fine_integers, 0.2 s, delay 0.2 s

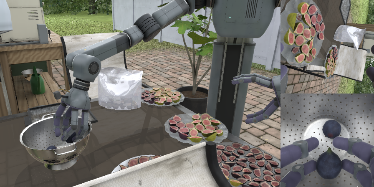R 814 -617 89, 39 -20 -90, -46 -89 0, 21, tips 22 -22 173, 22 18 173, -22 33 176, -22 -27 174. L 539 3 188, -19 -89 -43, -9 -42 90, 144, tips 22 82 176, 22 -82 176, -22 -82 176, -22 82 176. Camera 1460 -146 547, -89 -26 -37, -28 96 0
81419,-61673,8940,28757,-6946,6688,2122,2211,-2219,17322,2211,1823,17250,-2211,3281,17559,-2211,-2710,17450,53873,342,18807,20020,-2153,-1284,14447,2211,8203,17584,2211,-8164,17592,-2211,-8170,17625,-2211,8162,17586

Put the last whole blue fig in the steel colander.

81438,-61681,8812,28739,-6950,6712,2109,2211,-2198,17314,2211,1832,17214,-2211,2221,17303,-2211,-1923,17241,53858,351,18812,20014,-2155,-1286,14359,2211,8232,17601,2211,-8143,17601,-2211,-8100,17615,-2211,8188,17646
